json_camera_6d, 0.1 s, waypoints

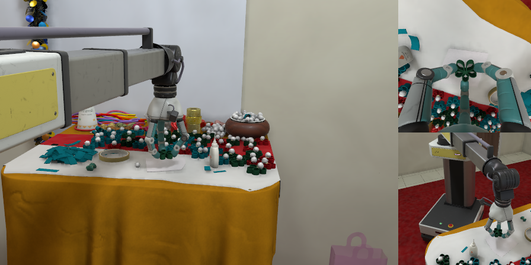R -91 50 1103, -2 97 25, -98 -7 19, 35, tips 0 -24 146, 23 15 146, -22 13 146. Camera 1142, 2 -97 -25
{"arm": {"position": [-0.091, 0.050, 1.103], "rotation": [-0.206, 0.239, -0.949, -0.978, -0.073, 0.194], "gripper": 0.035, "thumb": [0.000, -0.024, 0.146], "index": [0.023, 0.015, 0.146], "middle": [-0.022, 0.013, 0.146]}}

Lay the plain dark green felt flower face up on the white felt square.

{"arm": {"position": [-0.107, 0.047, 1.115], "rotation": [-0.199, 0.239, -0.950, -0.980, -0.069, 0.188], "gripper": 0.021, "thumb": [0.000, -0.022, 0.145], "index": [0.022, 0.012, 0.145], "middle": [-0.020, 0.012, 0.145]}}
